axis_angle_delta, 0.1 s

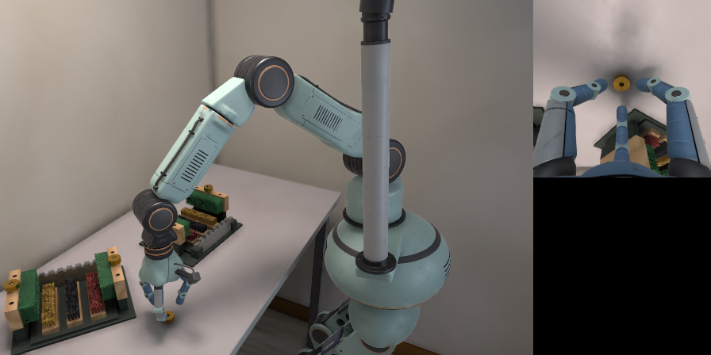R 318 445 50, 1 0 -100, 52 85 0, 48, tips 0 -32 147, 27 16 147, -28 16 147. Base. Camera -184 966 714, 39 -81 -44, -90 -44 2

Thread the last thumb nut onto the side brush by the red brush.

position: -0.2 -0.1 -1.8; gripper: 4.8; thumb: 0.0 0.0 0.0; index: 0.0 0.0 0.0; middle: 0.0 0.1 0.0
base: 0.0 0.0 0.0
